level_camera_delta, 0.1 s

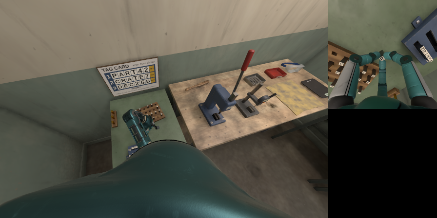R -118 753 300, 0 100 -9, -86 -4 -51, 10, tips 0 -15 152, 10 6 152, -12 7 152. Base. Camera 823, 0 84 54, 100 0 0

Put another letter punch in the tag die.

R494470487502482500490t500505498i494496497m507496497
